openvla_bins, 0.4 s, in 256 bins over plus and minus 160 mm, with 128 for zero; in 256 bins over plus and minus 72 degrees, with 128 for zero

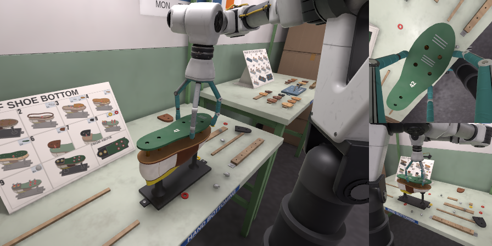R 32 7 603, -7 89 45, 78 32 -53, 116, tips 0 -66 199, 56 31 200, -55 31 200. Base. Camera 482, 5 -89 -45

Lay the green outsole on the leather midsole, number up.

128 131 129 129 128 129 147 128 128 128 128 128 128 128 128 128 128 128 128
